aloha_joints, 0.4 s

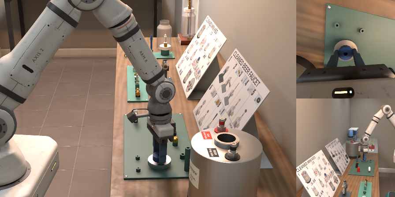R joints -29 34 116 0 29 4, 474 229 843, 0 0 -100, -42 91 0, 40. Torso joints 489. Camera 546 -947 1556, -8 91 -40, 100 10 1
[-0.506, 0.597, 2.027, -0.002, 0.512, 0.075, 0.37, 0.489]

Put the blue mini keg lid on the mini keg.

[-0.506, 0.566, 2.022, -0.002, 0.547, 0.075, 0.33, 0.489]
